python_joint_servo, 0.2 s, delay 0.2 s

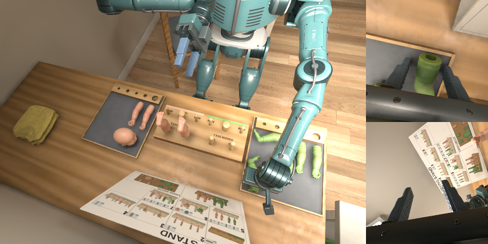R joints 110 33 -85 132 -139 100 20, 471 -84 359, 95 -1 -31, -30 29 -91, 53. L joints 85 10 -106 24 104 -79 13, 650 213 28, 0 0 -100, 0 -100 0, 59. Torso joints 328. Base. Camera 803 59 755, -39 -21 -90, -32 95 -8
right.servo_j([1.912, 0.574, -1.491, 2.300, -2.430, 1.740, 0.346])
right.gripper.move(0.053)
left.servo_j([1.485, 0.167, -1.858, 0.411, 1.813, -1.371, 0.233])
left.gripper.move(0.059)
torso.move(0.328)
base.move(0.000, 0.000, 0.000)

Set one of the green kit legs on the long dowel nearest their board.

left.servo_j([1.484, 0.168, -1.858, 0.415, 1.811, -1.369, 0.235])
left.gripper.move(0.019)
